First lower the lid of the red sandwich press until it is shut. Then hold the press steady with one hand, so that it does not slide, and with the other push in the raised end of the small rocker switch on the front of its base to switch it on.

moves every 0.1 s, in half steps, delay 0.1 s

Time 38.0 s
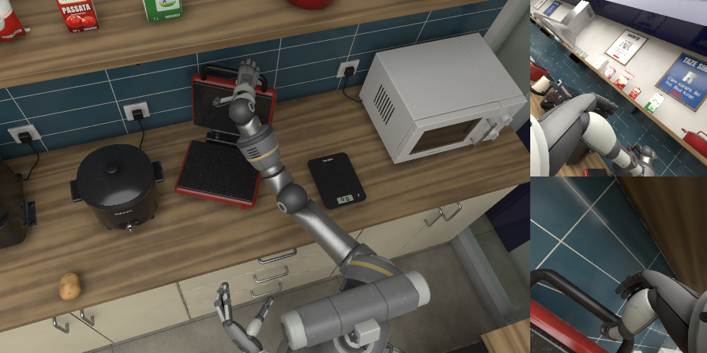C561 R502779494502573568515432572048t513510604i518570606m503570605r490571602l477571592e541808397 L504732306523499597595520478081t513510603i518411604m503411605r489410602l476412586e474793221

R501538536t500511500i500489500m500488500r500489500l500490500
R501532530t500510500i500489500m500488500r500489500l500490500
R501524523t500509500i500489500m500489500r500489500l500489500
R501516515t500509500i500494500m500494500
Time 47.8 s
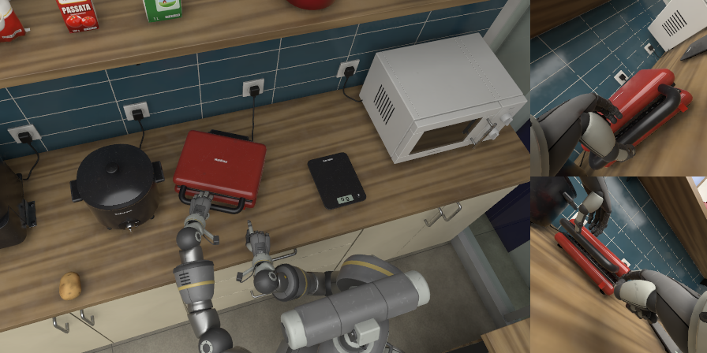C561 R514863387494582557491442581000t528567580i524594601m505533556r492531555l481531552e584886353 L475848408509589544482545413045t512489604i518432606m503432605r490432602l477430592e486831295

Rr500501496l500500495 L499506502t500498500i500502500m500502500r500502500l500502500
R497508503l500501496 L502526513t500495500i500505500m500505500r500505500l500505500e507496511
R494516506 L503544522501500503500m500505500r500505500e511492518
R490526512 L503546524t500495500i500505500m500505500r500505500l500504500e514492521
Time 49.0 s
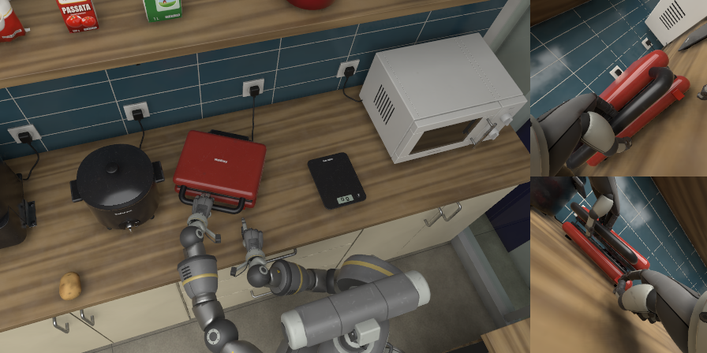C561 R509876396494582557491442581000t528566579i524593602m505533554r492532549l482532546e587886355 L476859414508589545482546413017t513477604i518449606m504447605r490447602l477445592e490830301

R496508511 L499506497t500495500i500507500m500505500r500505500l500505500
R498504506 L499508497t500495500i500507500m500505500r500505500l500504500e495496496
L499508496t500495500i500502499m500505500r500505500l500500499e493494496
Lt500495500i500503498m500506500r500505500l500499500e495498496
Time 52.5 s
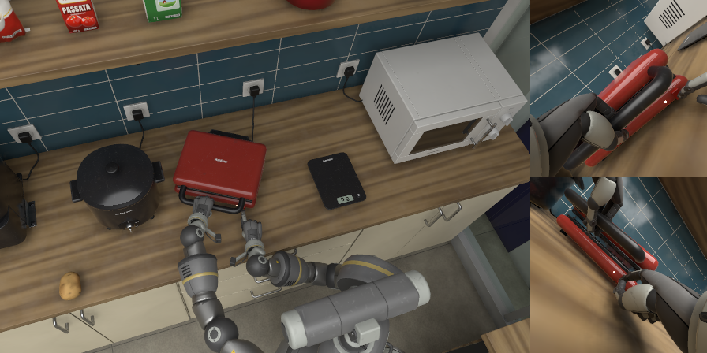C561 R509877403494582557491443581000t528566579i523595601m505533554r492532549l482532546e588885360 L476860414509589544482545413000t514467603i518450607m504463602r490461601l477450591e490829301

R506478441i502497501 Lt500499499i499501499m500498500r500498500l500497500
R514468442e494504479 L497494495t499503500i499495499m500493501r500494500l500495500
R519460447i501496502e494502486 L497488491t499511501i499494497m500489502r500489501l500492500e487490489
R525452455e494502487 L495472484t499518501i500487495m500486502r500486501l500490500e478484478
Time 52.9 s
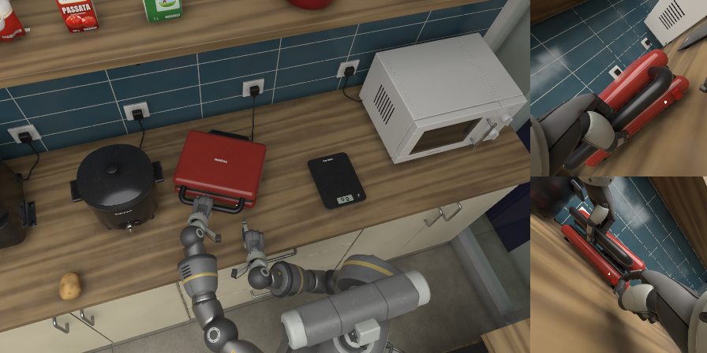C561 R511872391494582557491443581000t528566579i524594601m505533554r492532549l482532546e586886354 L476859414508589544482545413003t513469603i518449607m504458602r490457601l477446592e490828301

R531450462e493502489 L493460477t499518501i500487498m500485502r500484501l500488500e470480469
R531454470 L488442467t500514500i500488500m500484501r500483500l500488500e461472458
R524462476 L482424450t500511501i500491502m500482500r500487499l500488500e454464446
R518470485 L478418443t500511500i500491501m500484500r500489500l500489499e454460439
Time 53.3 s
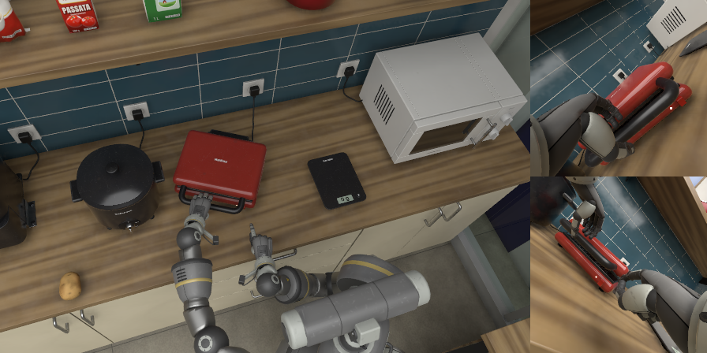C561 R517862384494582557491443582000t528566579i524592602m505533554r492532549l482532546e585886352 L474849408508589545482545413039t513488604i517434605m504439605r490436603l477431592e484824295

R516478490 L475418440t500511500i500490500m500487500r500489499l500491498e461460439
R510488495 L474428443t500512500i500489500m500490500r500488500l500491497e469464446
L476440450t500512499i500490500m500490500r500488500l500492496e477472455
L481458462t500510499i500489500m500490500r500489500l500492496e485480468
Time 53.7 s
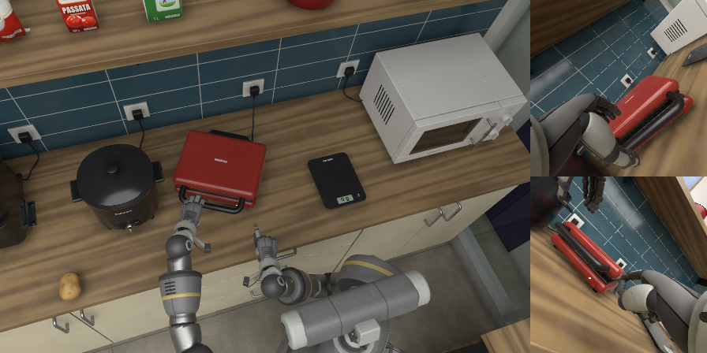C561 R519858382494582557491443582000t528566579i524592602m505533554r492532549l482532546e584886352 L469833396508589545482545413068t512502605i518422605m504421605r490422602l476419589e475816282

L485470474t500506499m500491500r500492500
L492482485i500494499m500494500r500494500
L498492493r500496500
hold
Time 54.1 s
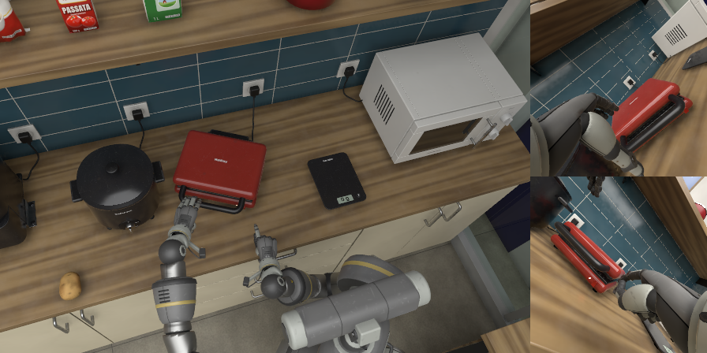C561 R519858382494582557491443582000t528566579i524592602m505533554r492532549l482532546e584886352 L466827391508589545482545413081t512510603i518412604m503411605r490411602l476412586e473812277

hold
hold
hold
hold
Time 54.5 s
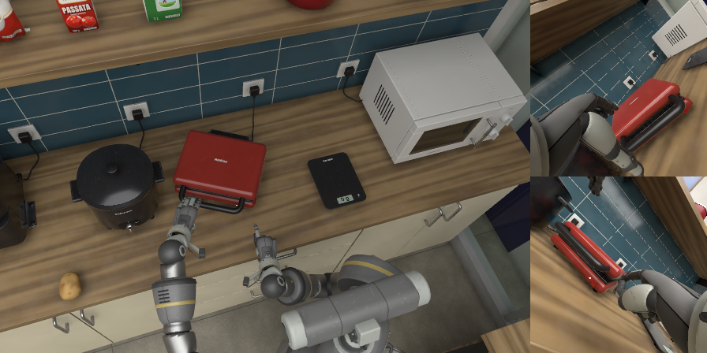C561 R519858382494582557491443582000t528566579i524592602m505533554r492532549l482532546e584886352 L466827391509589545482545413081t512510603i518411604m503411605r490410602l476412586e473812277

hold
hold
hold
hold
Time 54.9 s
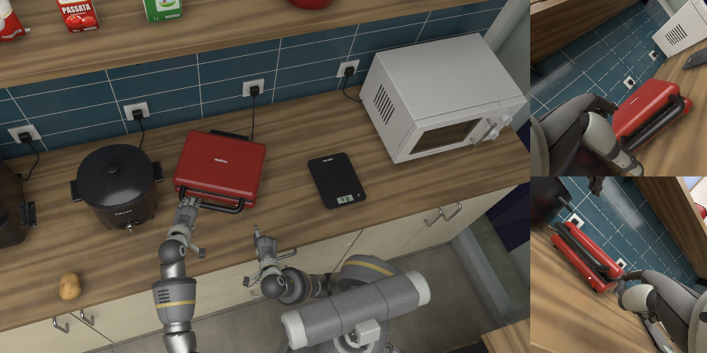C561 R519858382494582557491443582000t528566579i524592602m505533554r492532549l482532546e584886352 L466827391508589545482545413081t512510603i518411604m503411605r490410602l476412586e473812277

done
